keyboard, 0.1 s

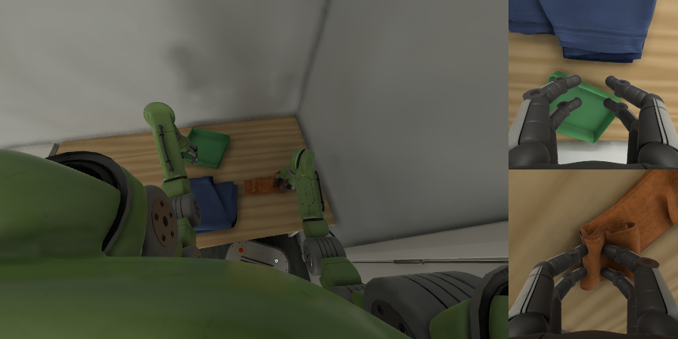R 149 769 345, -11 99 8, -82 -13 56, 16, tips 19 -13 147, 18 19 146, -18 18 146, -18 -17 146. L -295 632 398, 0 100 0, -99 -1 -16, 32, tips 18 24 147, 18 -24 146, -18 -24 146, -18 24 146. Base. Camera 789, 0 88 48, 100 0 0

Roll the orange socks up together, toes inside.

R> a1 f1 w1 x16 thumb 0 1 0 index 0 -1 0 middle 0 -1 0 ring 0 2 0
